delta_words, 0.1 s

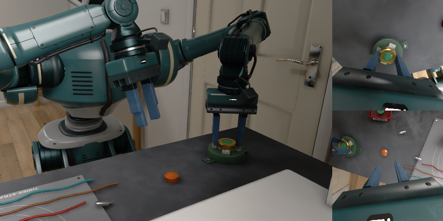R -31 204 557, 28 95 -16, -49 0 -87, 38. L 154 292 655, 1 100 0, -100 1 4, 45. Base. Camera 336, 1 32 95, 100 -3 0

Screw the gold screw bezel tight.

R right 0 L near 1 cw 2 close 6 B500500500
